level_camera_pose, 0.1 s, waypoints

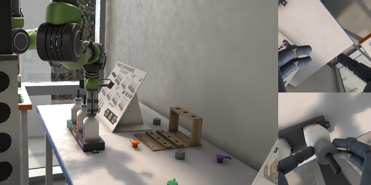R -162 336 1168, 7 94 -33, 19 -34 -92, 31, tips 0 -25 128, 12 22 130, -12 24 131. L -406 222 1617, 0 100 0, -90 0 43, 45, tips 0 32 130, 12 -31 131, -12 -31 131. Base. Camera 464, 1 20 98, 100 -5 0
R460584542507594467519466408031t500500500i500500500m500500500 L399555654500600500410500543045t500500500i500500500m500500500 B500500500

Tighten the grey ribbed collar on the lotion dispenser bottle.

R460584542525594477568466435040t500495501i500507500m500506500 Li500500499m500500499
